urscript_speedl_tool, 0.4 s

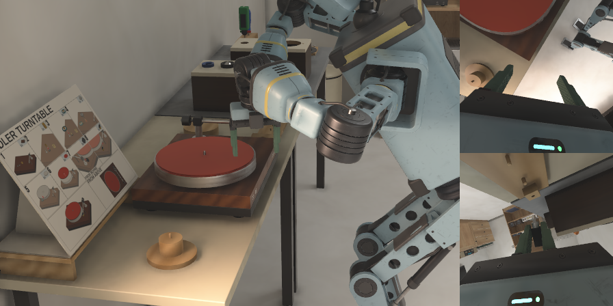R 121 753 2236, 27 48 84, -92 -11 36, 19. L 34 654 1574, 0 99 10, 100 -1 8, 90. Base. Camera 856, -2 39 92, 100 5 0

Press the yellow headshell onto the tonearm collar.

speedl(in_tool([0.011, -0.040, -0.109, 0.24, 0.38, 0.52]), a=5) # right
rq_move(252) # right
speedl(in_tool([0.000, 0.000, 0.000, 0.00, 0.00, 0.00]), a=5) # left
rq_move(46) # left
set_base([0.000, 0.000, 0.000])
